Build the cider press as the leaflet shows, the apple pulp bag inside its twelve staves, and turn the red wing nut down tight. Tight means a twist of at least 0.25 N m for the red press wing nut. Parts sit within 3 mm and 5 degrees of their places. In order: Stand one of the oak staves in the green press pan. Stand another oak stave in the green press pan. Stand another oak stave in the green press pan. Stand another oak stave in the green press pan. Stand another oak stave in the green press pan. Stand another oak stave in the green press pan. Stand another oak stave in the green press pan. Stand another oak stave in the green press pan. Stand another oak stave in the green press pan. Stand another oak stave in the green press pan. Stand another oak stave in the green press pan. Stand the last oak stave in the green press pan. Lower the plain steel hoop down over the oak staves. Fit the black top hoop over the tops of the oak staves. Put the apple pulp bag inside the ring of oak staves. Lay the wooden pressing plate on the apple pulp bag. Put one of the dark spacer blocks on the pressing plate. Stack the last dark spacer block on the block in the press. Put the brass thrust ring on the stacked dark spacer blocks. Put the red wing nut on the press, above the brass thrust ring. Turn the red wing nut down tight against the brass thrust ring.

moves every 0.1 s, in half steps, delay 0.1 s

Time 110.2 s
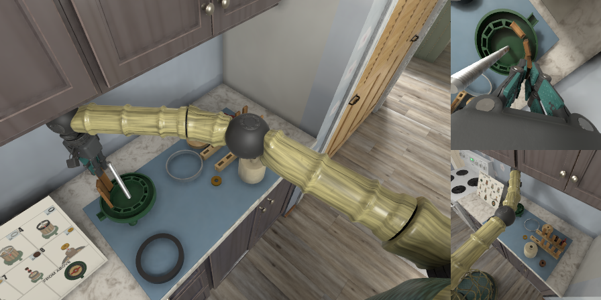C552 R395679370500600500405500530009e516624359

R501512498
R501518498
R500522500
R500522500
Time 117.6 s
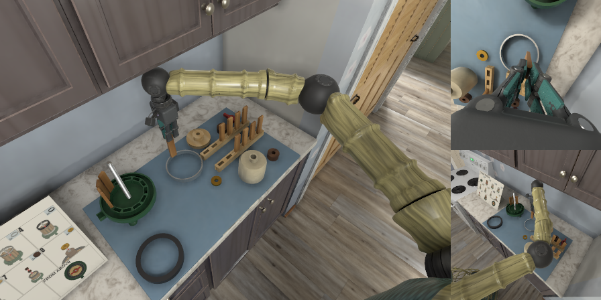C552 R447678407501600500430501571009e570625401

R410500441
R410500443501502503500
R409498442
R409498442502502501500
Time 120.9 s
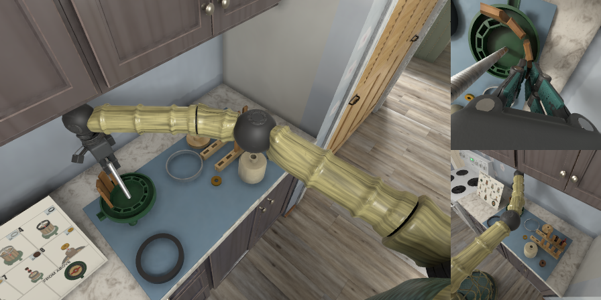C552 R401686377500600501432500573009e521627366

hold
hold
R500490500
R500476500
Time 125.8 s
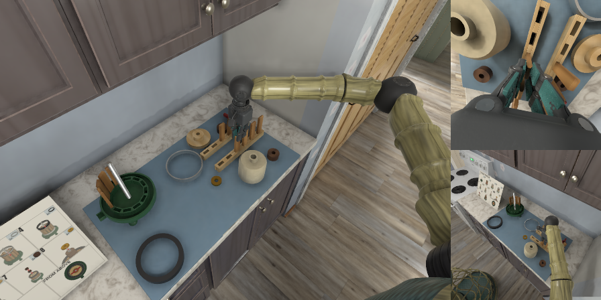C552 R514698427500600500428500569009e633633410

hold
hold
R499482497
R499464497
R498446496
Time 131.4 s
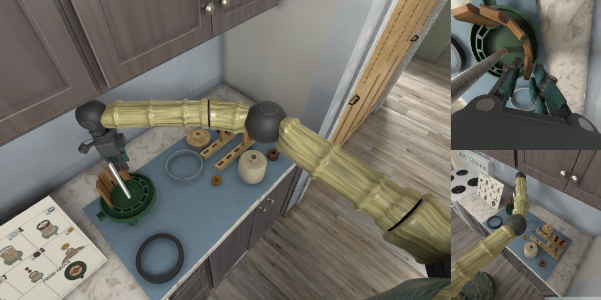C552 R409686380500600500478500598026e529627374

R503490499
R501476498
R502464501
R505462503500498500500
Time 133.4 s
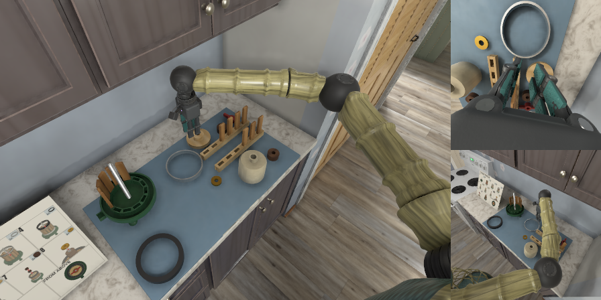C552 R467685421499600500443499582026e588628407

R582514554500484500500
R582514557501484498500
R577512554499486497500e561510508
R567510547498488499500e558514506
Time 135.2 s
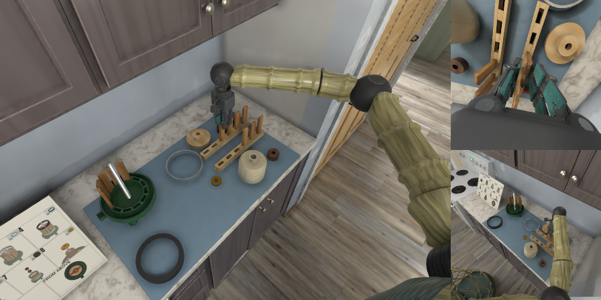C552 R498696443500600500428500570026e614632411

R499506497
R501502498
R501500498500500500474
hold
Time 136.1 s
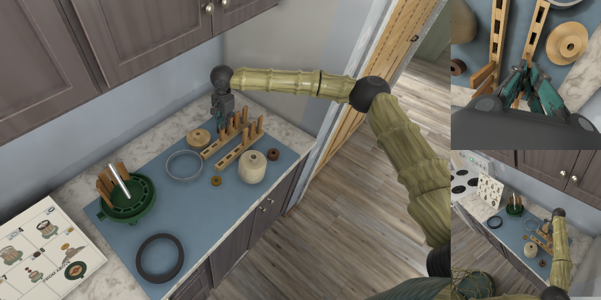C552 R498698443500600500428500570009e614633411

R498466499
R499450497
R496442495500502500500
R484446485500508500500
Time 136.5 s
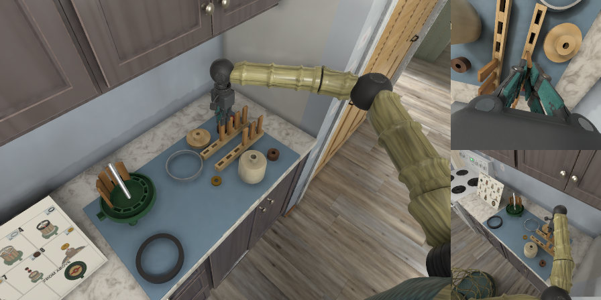C552 R497690443500600500429500570009e614630411

R468456472500514500500e475490498
R446462454500522500500
R430464442500530500500
R423474435501534498500
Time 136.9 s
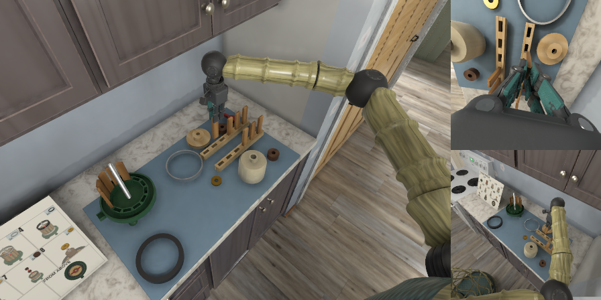C552 R491682437500600500436500577009e609627410

R420486432500534500500
R420494432502534501500e432500488
R421498434502534501500e429504486
R421500431500536500500
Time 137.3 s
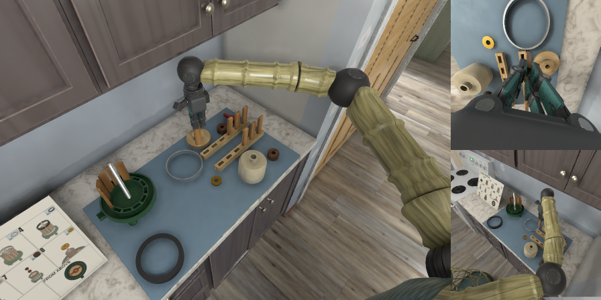C552 R472678421500600500461500592009e594624408

R421500431500536500500
R420498433501534503500
R420498433501534503500
R421498434502534501500e422500470
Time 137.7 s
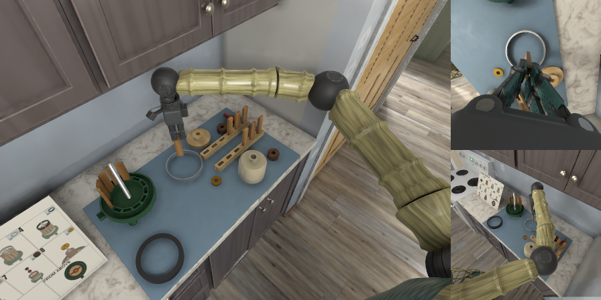C552 R454678406500600500487500599009e577624404

R420500433502534501500e420502466
R420500433502536501500e422500462
R421498434502534501500e426500460
R430498442502530501500
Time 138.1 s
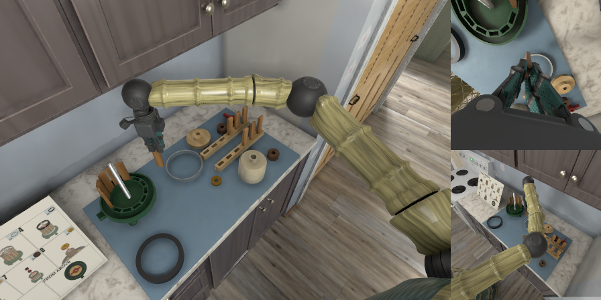C552 R437678392501600500514500599009e560623396

R441500451501524503500
R449500458501514503500
R454498464500506500500
R466496471500502500500
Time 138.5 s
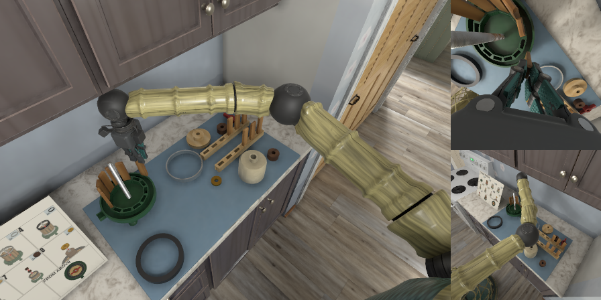C552 R426678382500600500528500596009e546623388

R477498481
R491498492
R499500497
hold
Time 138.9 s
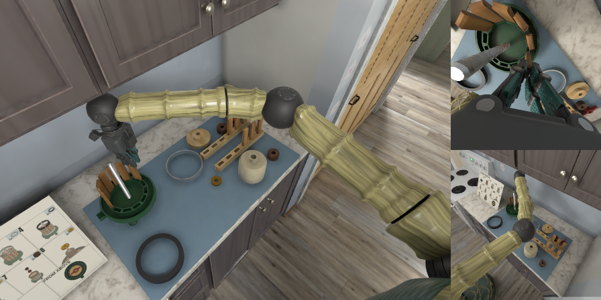C552 R420678378500600500529500596009e541623384

hold
R498500499
hold
hold
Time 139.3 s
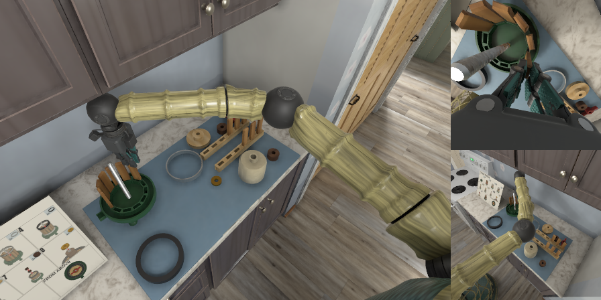C552 R420678378500600500529500596009e541623384

hold
R493500503
R487500506497502501500
R487500506
R491500504
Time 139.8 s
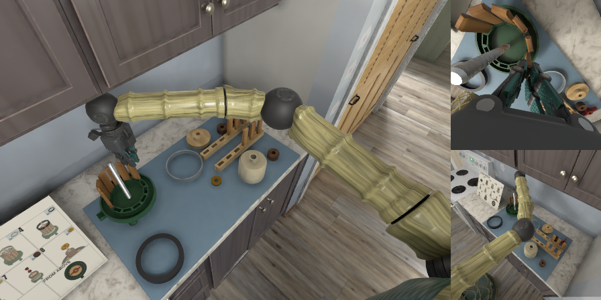C552 R419678378500600499529500596009e539623383

R496502502
R500504500
R500508500
R500512500
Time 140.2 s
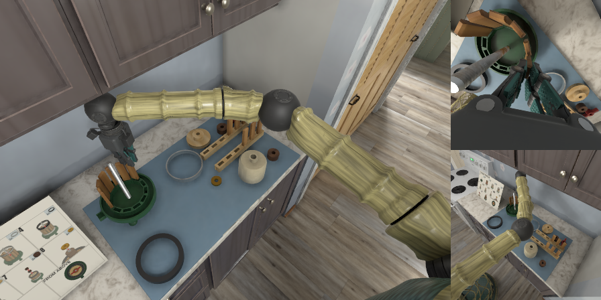C552 R417679379500600499530501595009e538624382

R500518500
R501522498
R498522499
R498518499
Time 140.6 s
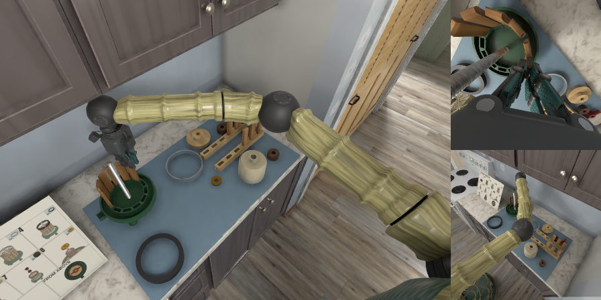C552 R417682379500600498530501595009e538625382

R500512500
R500506500
R500502500
hold
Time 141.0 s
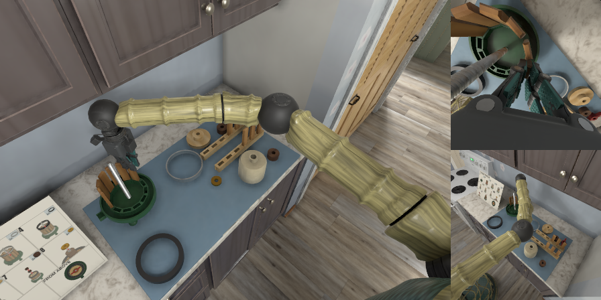C552 R417685379500600499530501595009e538627382

hold
hold
R500500500500500500517
hold
hold
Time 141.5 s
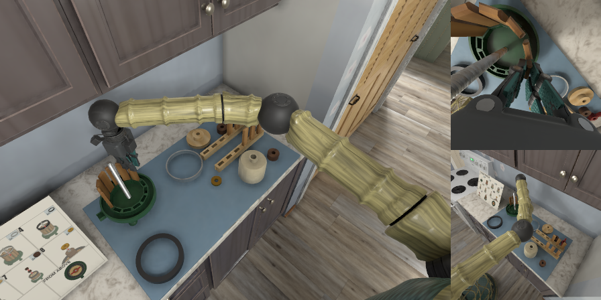C552 R417685379500600499530501595011e538627382

hold
R499490497
R499476497
R502466501
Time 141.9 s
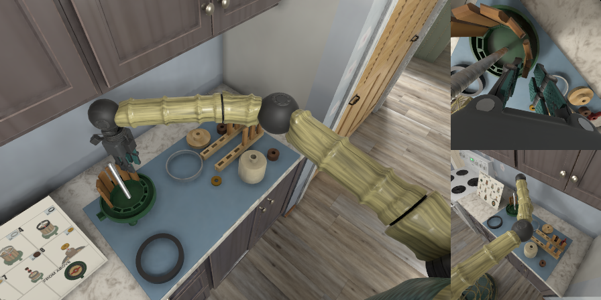C552 R417684379500600499530501595026e538626382

R505462503500498500500
R518468509500494500500
R541484521500488500500e540498530
R564498533500482500500e565508546
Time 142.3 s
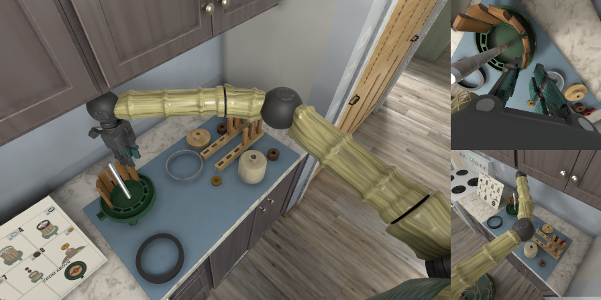C552 R420677381500600499527501596026e540623383

R582504542498476499500
R589504547498474499500
R590510548498472499500
R590512548500472500500
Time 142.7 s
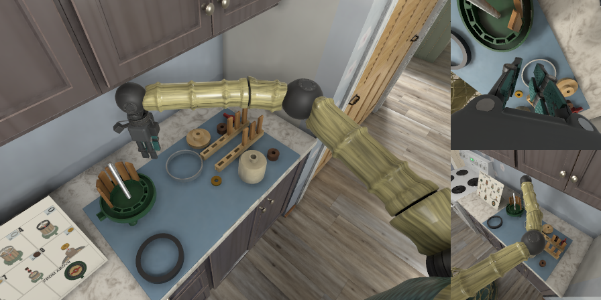C552 R438678390500600499509501600026e556624394

R590512548500472500500e590510541
R590512548499472497500e585514535
R590512548499474497500
R590512548498474499500
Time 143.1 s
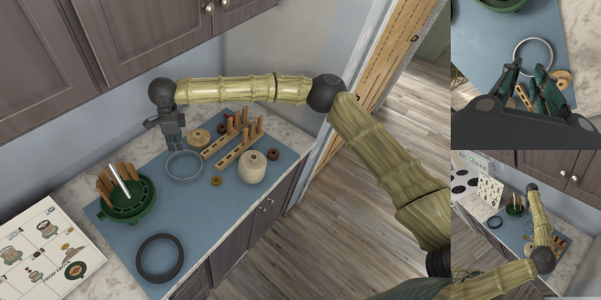C552 R457681401500600499488501599026e576626403

R592514546498472499500
R590512548498472499500
R589512547499474497500e587510515
R589512547501474498500e587512512
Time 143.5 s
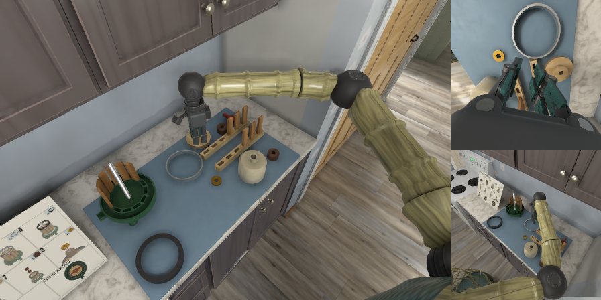C552 R477684412500600499468501595026e596626409

R589510547500472500500e586510510
R589508547498472499500e584502506
R590514545499474497500
R588512548500474500500
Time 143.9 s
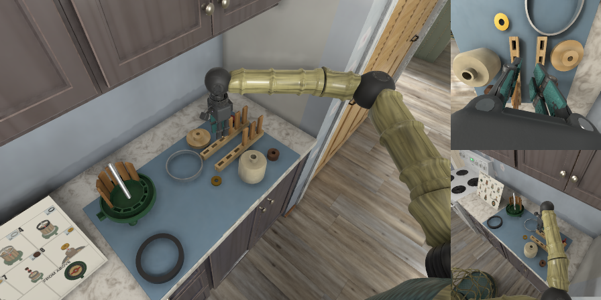C552 R497686422500600500449500586026e615628411

R589512547500474500500
R585512545501476498500
R574508537501478498500e563510495
R554506527498482499500
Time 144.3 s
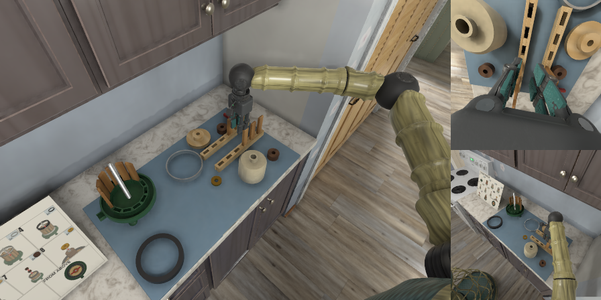C552 R514689431500600500435500576026e633629410

R534504517498488499500
R518500509
hold
R501500498
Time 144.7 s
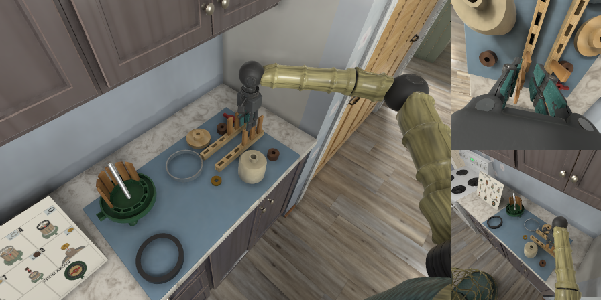C552 R522690436500600500428500569026e640630409

hold
R498500499
hold
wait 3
R498506499
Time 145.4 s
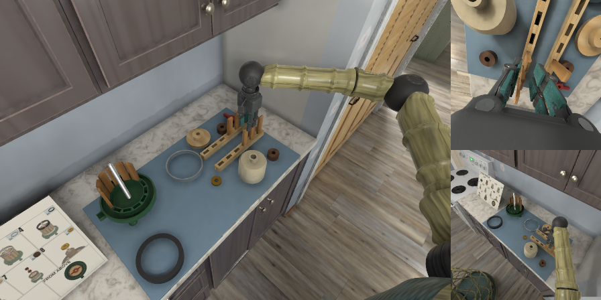C552 R522690436500600500428500570026e640630409

R498516499
R500528500
R500532500
R501526498
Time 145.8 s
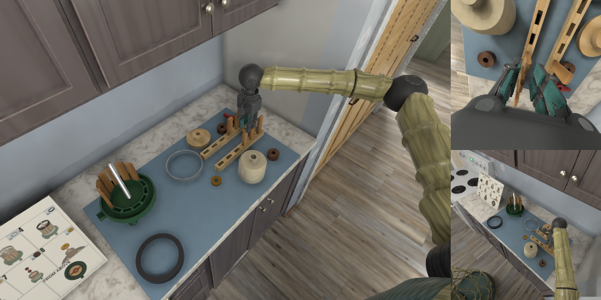C552 R522693436500600500428500570026e640631409

R499514497
R498504499
R498500499
hold
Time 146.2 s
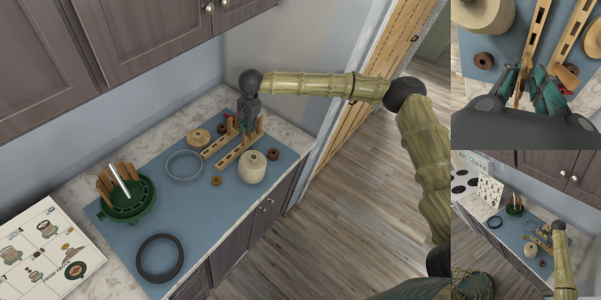C552 R522698436500600500428500570026e640632409

R501498498500500500474
hold
R498498499
hold
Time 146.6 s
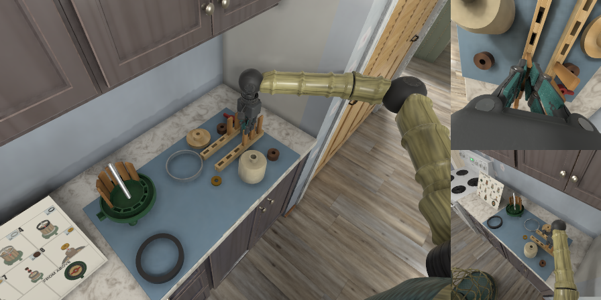C552 R523697436500600500428500570009e640632409

hold
hold
R499482497
R499464497
R498446496
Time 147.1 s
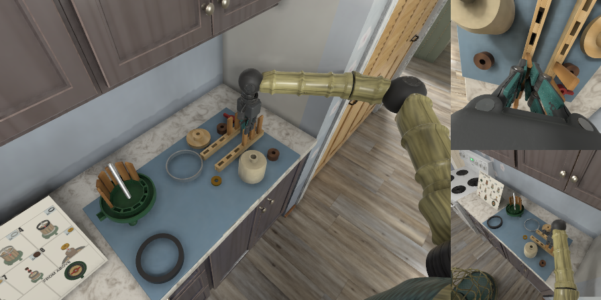C552 R522696436500600500428500570009e640632409

R494440491500502500500e497490501
R474444477500508500500e482490503
R456454461501514498500
R438460444501520498500
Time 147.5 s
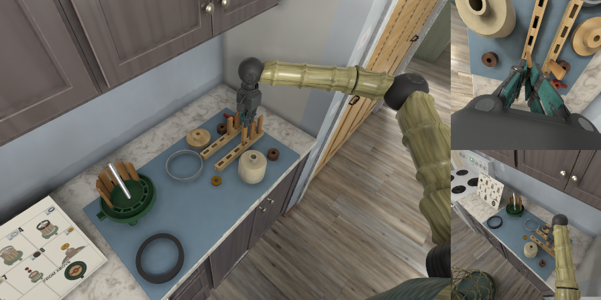C552 R520685434499600500430500571009e639629410

R427468432500522500500
R423480427500524500500
R423492427500526500500e430498503
R423498427500526500500e426502501
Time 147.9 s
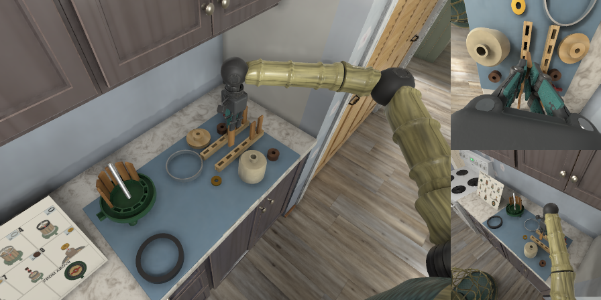C552 R505678421500600500443500582009e626625411

R421500426500524500500e423500498
R421498426502524501500e422498496
R421500426501526503500
R421500426499526502500
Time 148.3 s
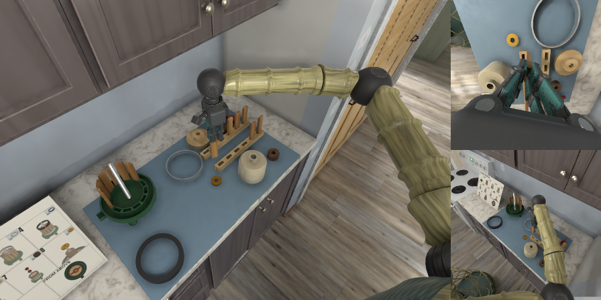C552 R488678405501600500459500591009e609625410

R421498426500524500500
R421500426502524501500e414500483
R421498426501524503500
R421498426501526503500
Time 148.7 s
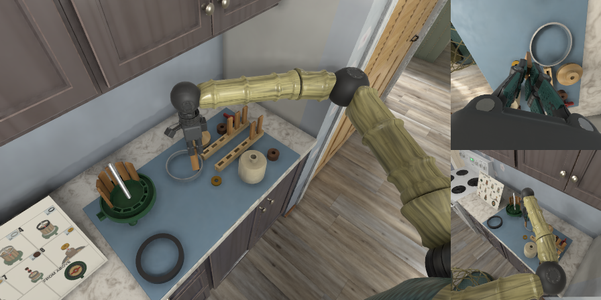C552 R471678389501600500477500597009e590624407

R420498428502526501500
R420500428500524500500e413502469
R419500430499524502500e411504465
R419500430501524503500e418498462
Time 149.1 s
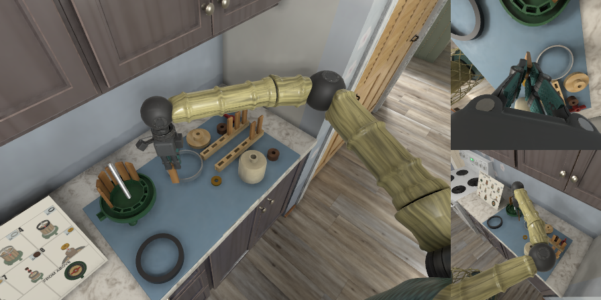C552 R456678375501600500494500600009e571623401

R418498431502524501500e416496456
R417498433502526501500e411502450
R415498437501526503500
R418502443501522503500
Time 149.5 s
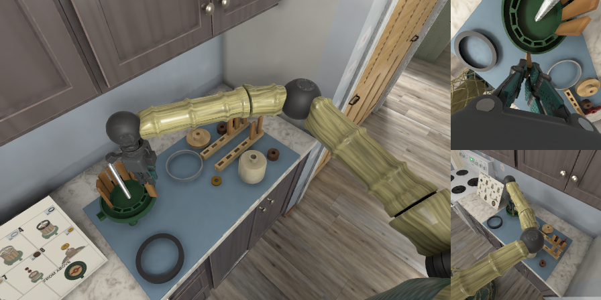C552 R438677360501600500513500599009e552623391

R420500454502518501500
R423498468502512501500
R428500478
R448498488
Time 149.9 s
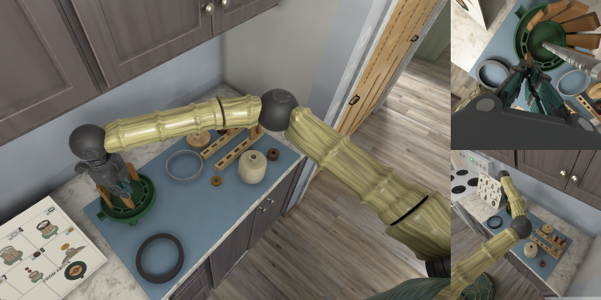C552 R418678348501600500529500596009e535622379

R469498497
R487498501
hold
hold
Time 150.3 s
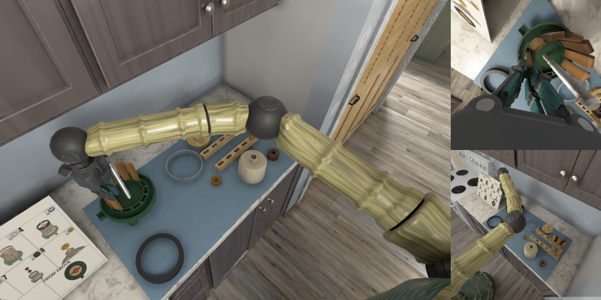C552 R410677346501600500529500596009e528622373

R500500500
hold
hold
R495500504497500501500
R490502505
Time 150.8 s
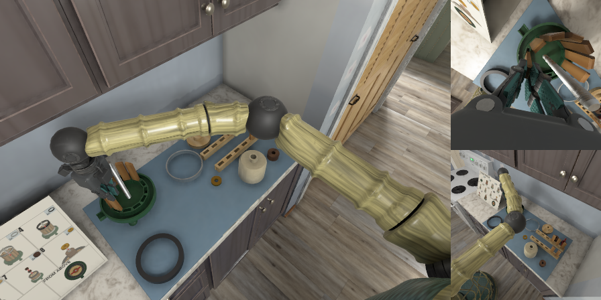C552 R410678346500600500529500596009e528622373

R490502505497498501500
R492500502497498501500
R496502502
R500506500
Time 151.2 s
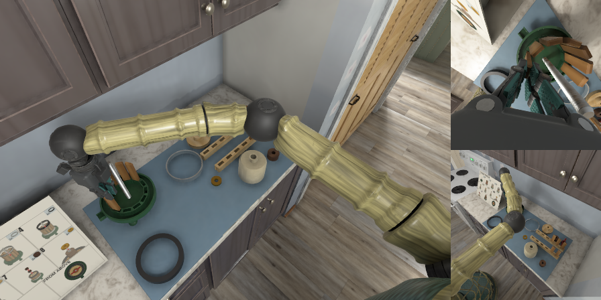C552 R408678347500600498529502596009e527623372

R500510500
R500512500
R500516500
R500520500
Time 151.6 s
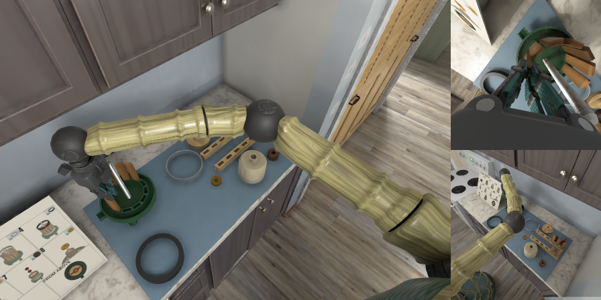C552 R408680347500600498529502596009e527624372

R500522500
R498518499
R498512499
R501506498
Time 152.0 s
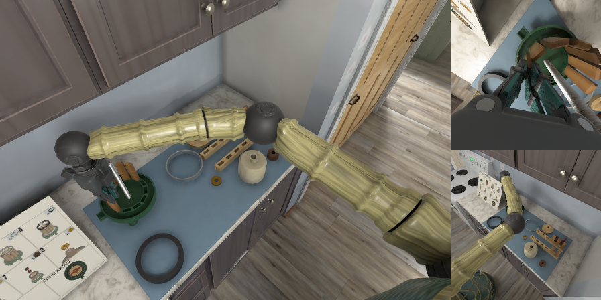C552 R408684347500600497529502596009e527626372

hold
R500500500
hold
hold
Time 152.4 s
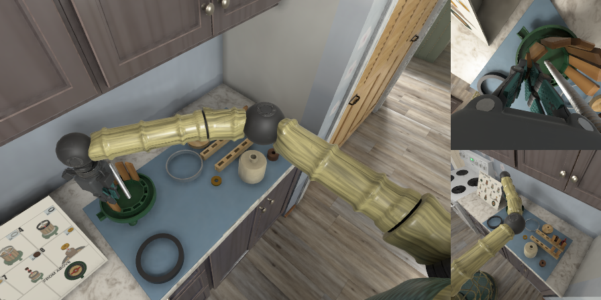C552 R408685347500600498529502596009e527626372

R500500500500500500517
hold
hold
hold
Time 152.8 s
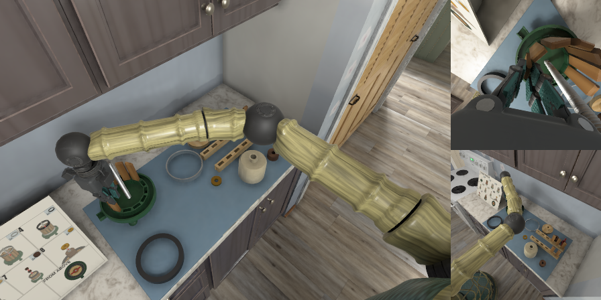C552 R408685347500600497529503596021e527627372

R499498497
R499484497
R501468498
R506462499
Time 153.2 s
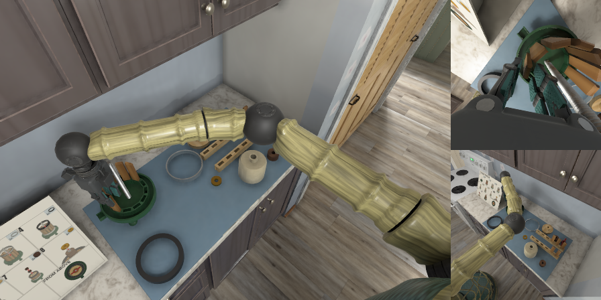C552 R408684347500600497529503596026e527626372

R513464499500496500500e511490509
R533476500500488500500
R556492505500482500500
R576500527500476500500
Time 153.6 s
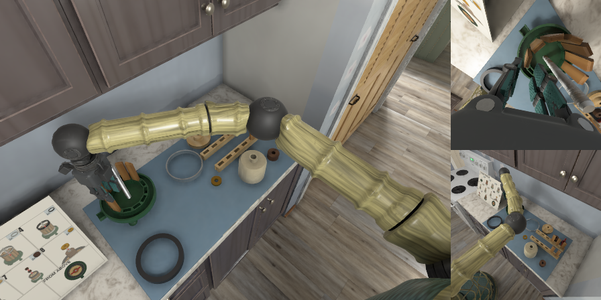C552 R412677347500600498525502597026e530623375

R585500549500474500500
R584500565498474499500
R577500573499474497500
R572502577499476497500e574508547
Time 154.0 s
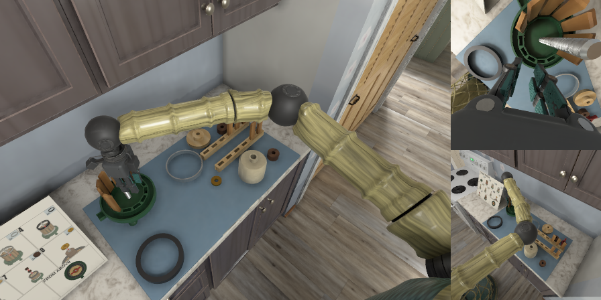C552 R429677356499600498506502600026e546623388

R571504578499478497500e578512545
R571508583499478497500e574510540
R568510583501478498500
R566512580500478500500
